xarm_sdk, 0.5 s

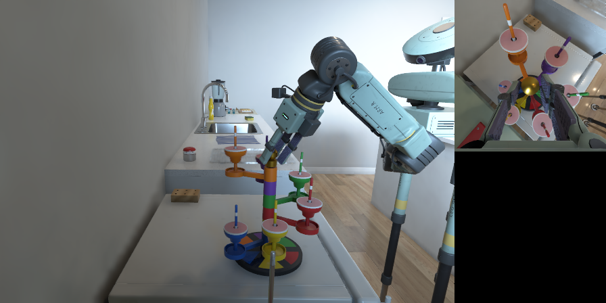R 750 329 1120, 33 -43 -84, -79 -62 0, 39. Base. Camera 867 972 1292, -1 -97 -25, -100 1 0
arm.set_servo_cartesian([750.2, 329.0, 1120.1, 179.7, -32.9, -51.8])
arm.set_gripper_position(276)
base.move(0.0, 0.0, 0.0)

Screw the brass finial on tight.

arm.set_servo_cartesian([748.7, 325.8, 1118.0, 179.9, -25.9, -21.7])
base.move(0.1, 0.2, 0.0)
